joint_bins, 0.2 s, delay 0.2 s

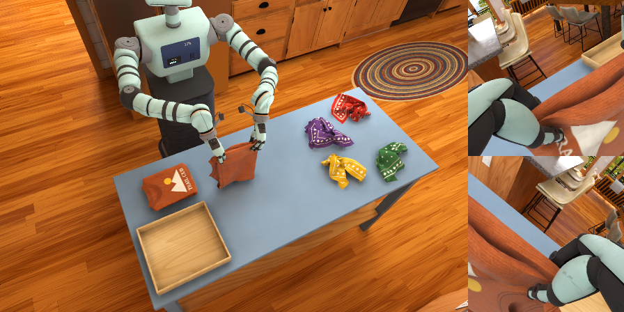R joints 92 35 -71 66 89 -76 80, 659 -54 1068, -3 16 -99, 100 -1 -3, 5, tips 12 26 106, 19 44 106, 3 43 105. L joints 74 35 -42 70 82 -80 70, 659 83 1064, -4 -37 -93, -100 3 3, 3, tips 12 -28 106, 16 -44 106, 3 -43 106. Torso joints 281. Base. Camera 1292 -341 2098, -50 27 -82, 44 90 3

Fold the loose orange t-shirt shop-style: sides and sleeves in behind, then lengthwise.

125 130 126 134 117 134 133 0 128 128 128 128 128 128 128 128 128 123 128 127 133 117 136 128 0 128 128 128 128 128 128 128 128 128 128 128 128 128
